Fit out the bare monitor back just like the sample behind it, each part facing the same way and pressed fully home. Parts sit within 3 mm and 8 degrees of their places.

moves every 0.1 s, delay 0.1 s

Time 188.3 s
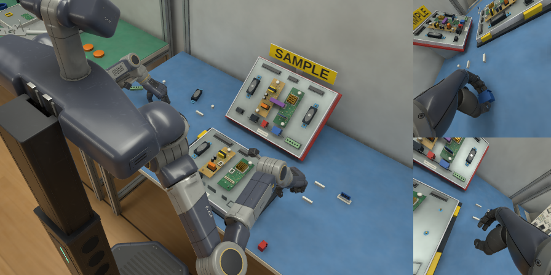C547 R568757432500600500579500561028t515525624i524568625m506569625r490541566l479539559e512708345 L450789565500600500404500527026t515476624i523435626m506435625r490460566l479461559e388729510

Lt501480495i499510497m499507497l501500497
Lr500500497
Lt502481495i499511497m499509497r500500497l501499497
Lr500500497
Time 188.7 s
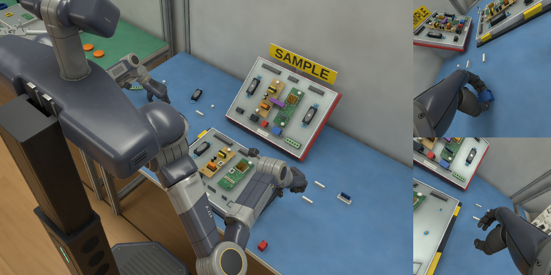C547 R568757432500600500579500561028t515525624i524568625m506569625r490541566l479539559e512708345 L450789565500600500404500526023t515473624i524436625m506435625r490460563l479461557e388729510

Lr500500497l500500498
Lm500508497r500500497l500500498
L499499500
L499493500r500499497l500499498
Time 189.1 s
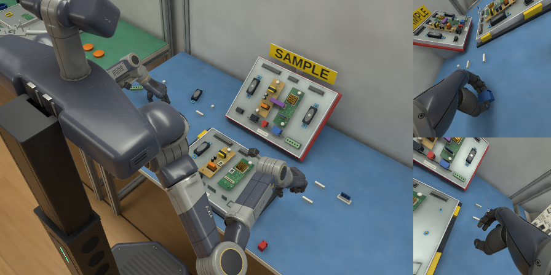C547 R568757432500600500579500561028t515525624i524568625m506569625r490541566l479539559e512708345 L450789565500600500404500526022t515473624i524437626m506435625r491460560l479461554e388729510

L500485499
L500472498
L501461495500501500500r499499499l500499499
L506457487500505500500e494495505
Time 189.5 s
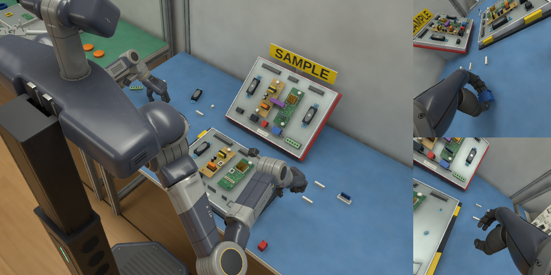C547 R568757432500600500579500561028t515525624i524568625m506569625r490541566l479539559e512708345 L450782565500600500404500526022t515473624i524437626m506435625r491459557l479460552e387729510

L513459478500510500500
L519471468500514500500r500498499l500499499
L524483460499517500500
L525493457499518500500
